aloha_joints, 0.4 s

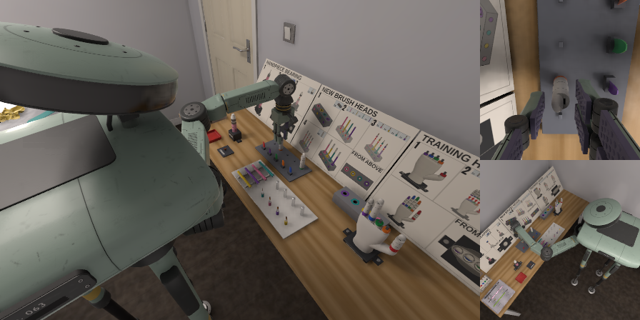R joints -68 99 85 87 81 96 78, 739 232 79, 0 0 -100, -99 12 0, 30. Torso joints 603. Base. Camera 123 -383 723, 40 63 -67, 81 -58 -7
[-1.192, 1.735, 1.478, 1.511, 1.413, 1.671, 1.357, 0.25, 0.603, 0.000, 0.000, 0.000]

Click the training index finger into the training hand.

[-1.194, 1.725, 1.487, 1.519, 1.422, 1.660, 1.354, 0.25, 0.603, 0.000, 0.000, 0.000]
